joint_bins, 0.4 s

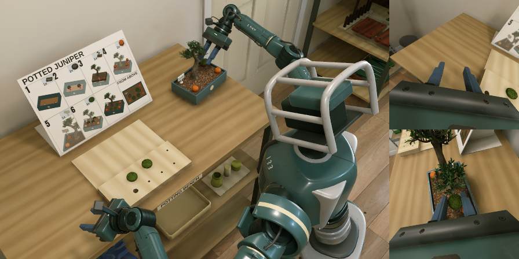R joints 84 57 -63 45 -62 97 -79, 560 -431 927, 22 68 -70, 95 -31 0, 31. L joints 111 82 -110 122 -135 52 61, 529 371 925, 84 6 -53, 8 -100 0, 45. Torso joints 246. Base. Camera -12 762 1957, 31 -60 -74, -89 -46 0

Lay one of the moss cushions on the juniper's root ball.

114 130 129 140 132 114 130 68 128 128 128 128 128 128 128 105 128 128 128 128
